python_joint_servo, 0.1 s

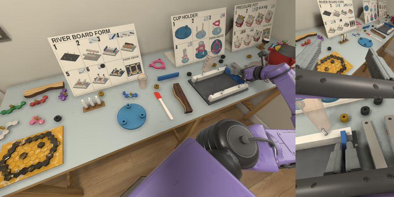R joints 103 134 79 79 109 54 -70, 230 -813 64, 78 -24 -57, -30 -95 0, 11. L joints 139 111 67 115 -8 -83 148, 411 342 295, 41 -89 -20, -91 -41 -2, 94. Torso joints 687. Base. Head -40 52. Camera 108 -49 546, 48 -40 -78, -64 -77 0
right.servo_j([1.804, 2.341, 1.380, 1.376, 1.910, 0.950, -1.218])
right.gripper.move(0.011)
left.servo_j([2.429, 1.942, 1.161, 1.999, -0.134, -1.447, 2.587])
left.gripper.move(0.094)
torso.move(0.687)
base.move(0.000, 0.000, 0.000)
head.move(-0.699, 0.900)

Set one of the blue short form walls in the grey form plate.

right.servo_j([1.831, 2.345, 1.345, 1.369, 1.913, 0.937, -1.236])
right.gripper.move(0.000)
head.move(-0.696, 0.900)
